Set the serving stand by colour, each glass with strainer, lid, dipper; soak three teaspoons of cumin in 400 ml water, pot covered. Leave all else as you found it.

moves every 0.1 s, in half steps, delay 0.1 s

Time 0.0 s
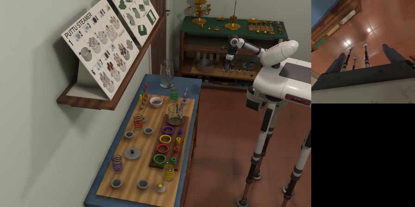C537 R633786734500600500555500583110e712770721

hold
R500498500
R500490500e500490500
R500480500e500480500
R500468500e500468500
R500460500e500462500
R500452500e498454499
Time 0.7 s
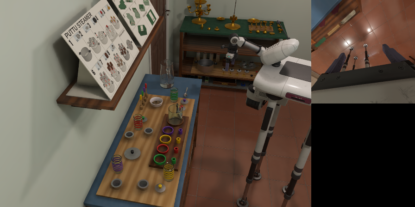C537 R633781734500600500555500583110e712764721

R500448500e498452499
R500452500e498454499
R500456500e500458500
R500458500e500458500
R500460500e500458500
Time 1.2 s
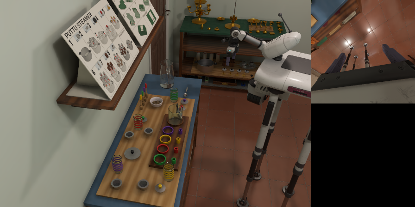C537 R633768734500600500555500583110e711752721

R500458500e500458500
R500460500e500460500
R500460500e500460500
R500462500e500460500
R500460500e500460500
